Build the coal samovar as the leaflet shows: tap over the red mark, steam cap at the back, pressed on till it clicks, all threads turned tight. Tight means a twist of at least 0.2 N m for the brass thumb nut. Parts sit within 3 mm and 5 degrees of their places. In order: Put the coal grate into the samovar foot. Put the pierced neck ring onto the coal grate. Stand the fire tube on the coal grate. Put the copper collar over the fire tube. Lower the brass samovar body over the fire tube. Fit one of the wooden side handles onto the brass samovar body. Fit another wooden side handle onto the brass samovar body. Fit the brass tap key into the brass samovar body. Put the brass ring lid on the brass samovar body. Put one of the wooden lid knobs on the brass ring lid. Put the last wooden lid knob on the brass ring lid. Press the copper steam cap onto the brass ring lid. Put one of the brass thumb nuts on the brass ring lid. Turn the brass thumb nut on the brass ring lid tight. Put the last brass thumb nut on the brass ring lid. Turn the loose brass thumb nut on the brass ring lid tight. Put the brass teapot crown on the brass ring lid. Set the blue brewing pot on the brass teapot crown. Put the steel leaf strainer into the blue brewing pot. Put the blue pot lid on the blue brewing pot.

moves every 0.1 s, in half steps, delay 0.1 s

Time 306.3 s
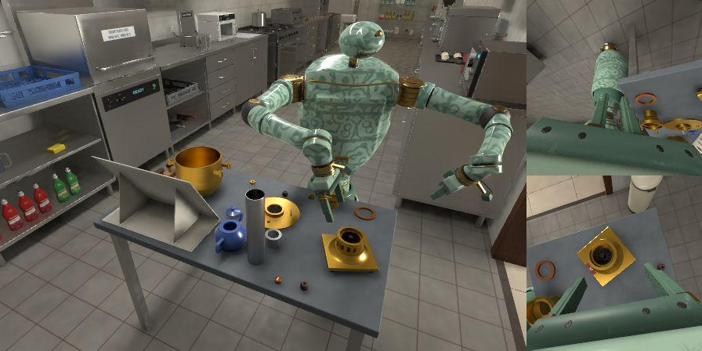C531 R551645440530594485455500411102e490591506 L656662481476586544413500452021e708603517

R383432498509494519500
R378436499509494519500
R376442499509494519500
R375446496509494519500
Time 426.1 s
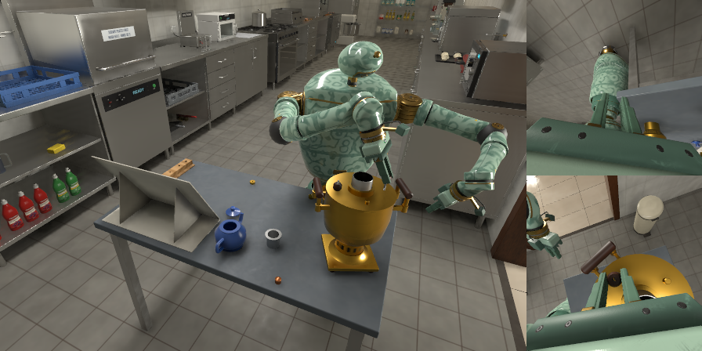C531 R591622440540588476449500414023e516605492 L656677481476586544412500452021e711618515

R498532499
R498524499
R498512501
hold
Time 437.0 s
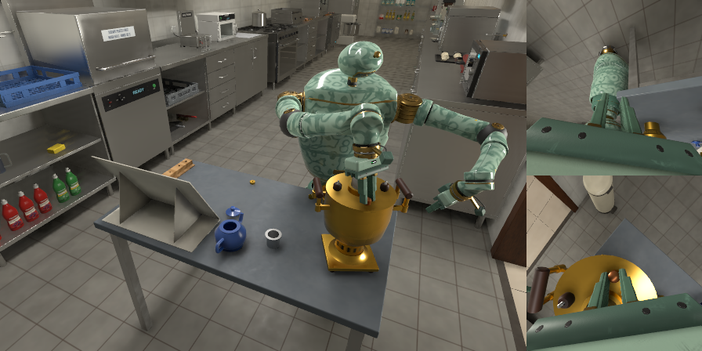C531 R572628424513596477413500451019e524598491 L656677481476586544412500452021e711618515

R499514502
hold
hold
R499504502
R499498502
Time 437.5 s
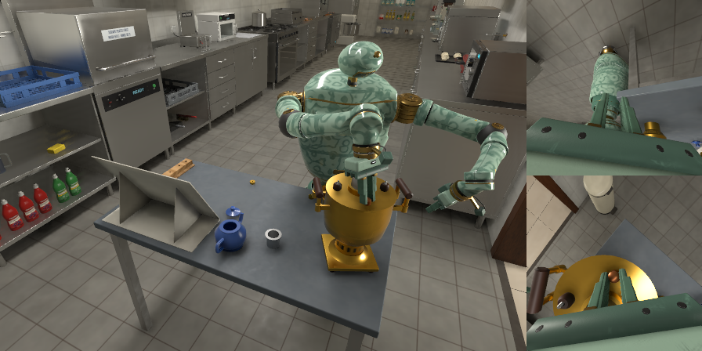C531 R572628424514596477413501451019e524598491 L656677482476586544412500452021e711618515

R499496502
hold
hold
R499496502500500500511
hold
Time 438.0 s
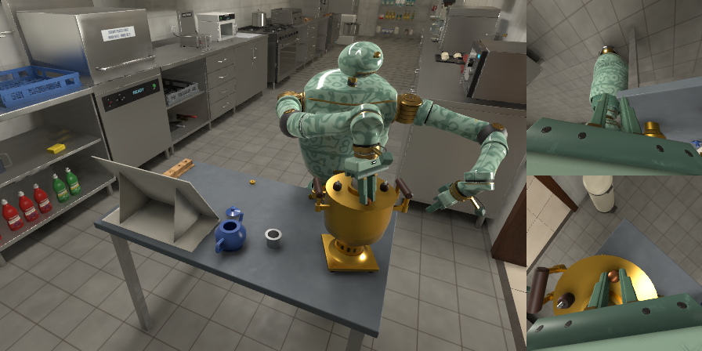C531 R572628424513597478413501451019e525598491 L656677481476586544412500452021e711618515

hold
hold
hold
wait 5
R499474502
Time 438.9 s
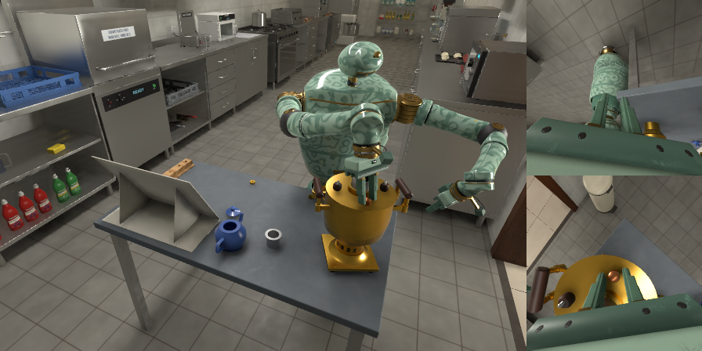C531 R572628424513597478413501451030e525598491 L656677481476586544412500452021e711618515

R497444503498498499500
R494412507493488496500
R486392515487476493500
R465392530482470489500
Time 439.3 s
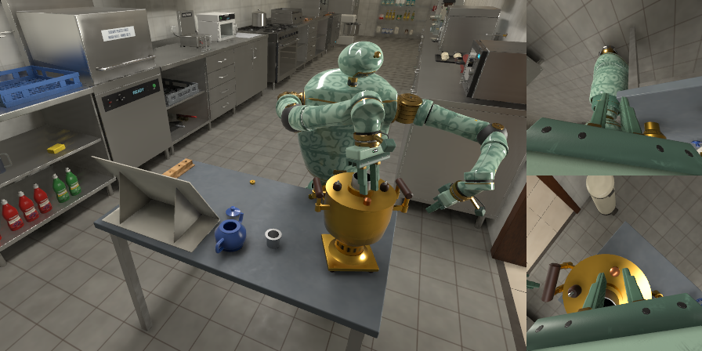C531 R571614424517595475416501446030e524589493 L656677481476586544412500452021e711618515

R446408550483468487500
R425438565485468486500
R414466577486468484500
R408490581486468482500
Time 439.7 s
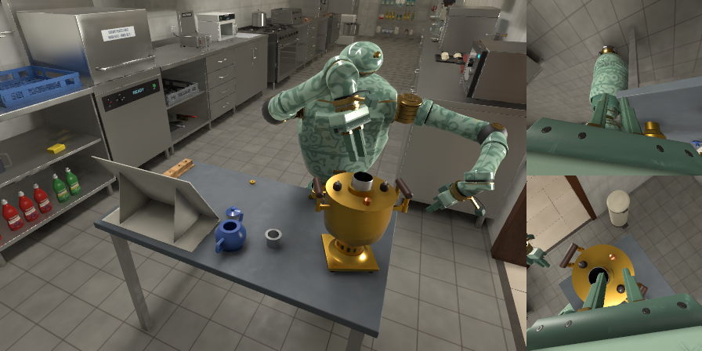C531 R559597436532589468431499428030e499591498 L656677481476586544413500452021e711618515

R408502583488468482500
R410512584492468483500
R417518580492468483500
R433518565493474486500
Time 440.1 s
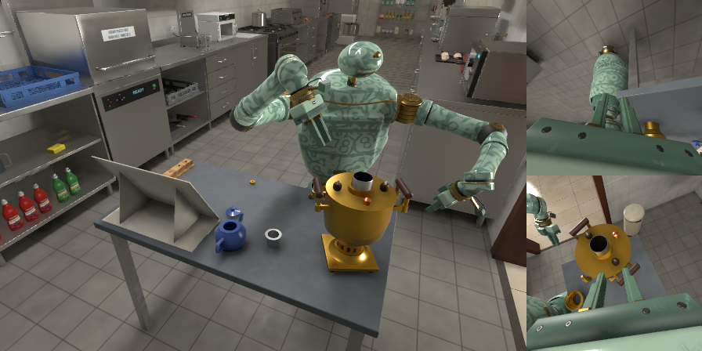C531 R539597453550581469449499414030e475604511 L656677481476586544413500452021e711618515

R450514547497482489500
R474508526502490494500
R492504508502496499500
hold
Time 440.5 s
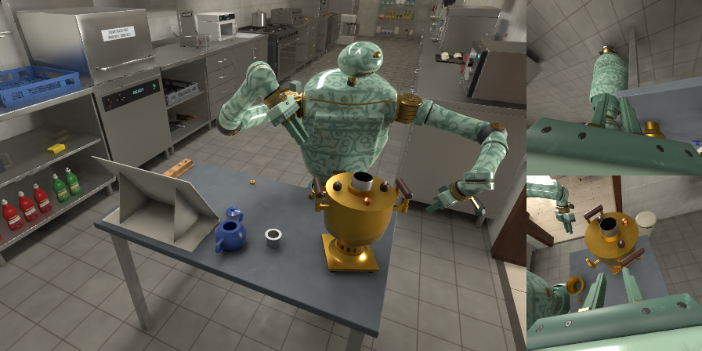C531 R530600461559576473459500409030e468608518 L656677482476586544413500452021e711618515

R502502501
R501500502
R501490504e498486506 L499490502e499490502
R501474504e496464515 L499476502498500499500e498476506
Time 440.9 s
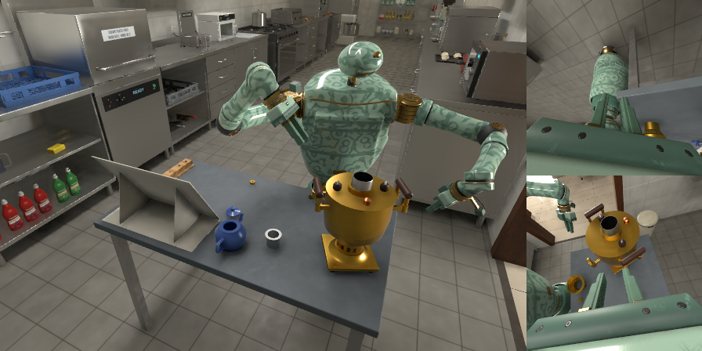C531 R531600461559577474459500409030e468607518 L656677481476586544412500452021e711618515

R498458506498500499500e497446520 L499460502e496462507
R498448506e501440519 L499448502e494456507
R499444504e504436516 L500444500e494452507
R500452500e505444512 L500452500e494454507
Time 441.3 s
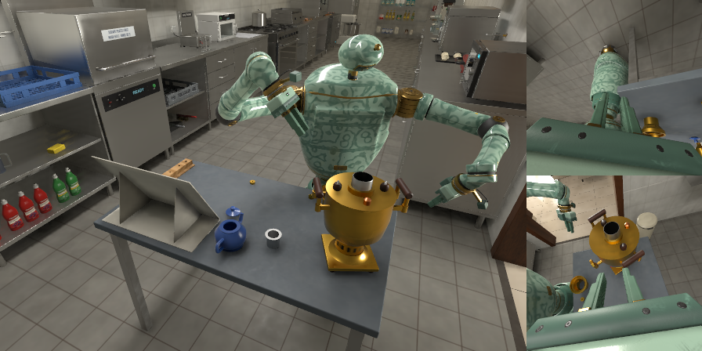C531 R530590462559576473459500409030e468594522 L656668482476587543412500452021e710608517

R500460500e506452510 L502460501e494458507
R499462502e506454510 L499460502e494458507
R499458502e506452510 L499458502e494456507
R500460500e506454508 L499460502e493458504
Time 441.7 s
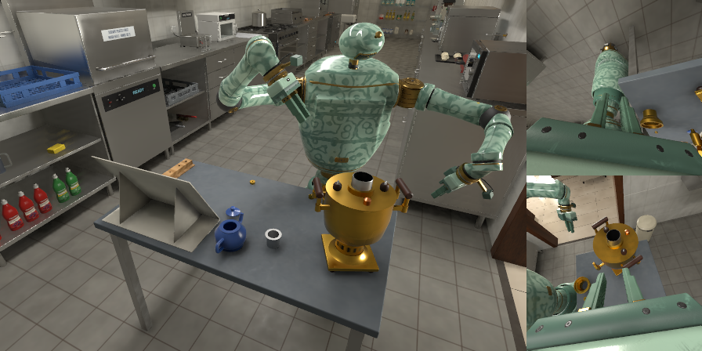C531 R530581462559576473459500409030e469584524 L656658482476587543413500452021e708599518

R500462500e506456508 L500462500e493460504
R500464500e506456508 L500464500e493460504
R500464500e506456508 L500462500e493460504
R501470498e506460508 L499470502e491462504
